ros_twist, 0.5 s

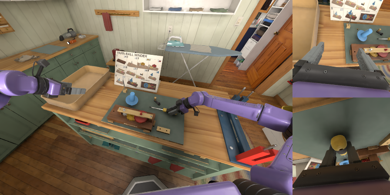R 519 -228 36, 23 56 -79, -92 39 1, 33. L 552 312 267, 64 -38 -67, -53 -85 -1, 94. Base. Head -6 46. Camera 131 -9 594, 69 -7 -72, -11 -99 0

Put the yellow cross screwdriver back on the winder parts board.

right_twist: {linear: {x: -0.001, y: 0.000, z: -0.002}, angular: {x: 0.00, y: 0.00, z: 0.00}}
right_gripper: {position: 0.000}
left_twist: {linear: {x: 0.000, y: 0.000, z: 0.000}, angular: {x: 0.00, y: 0.00, z: 0.00}}
left_gripper: {position: 0.094}
cmd_vel: {linear: {x: 0.000, y: 0.000}, angular: {z: 0.000}}
head: {pan: 0.00, tilt: 0.00}
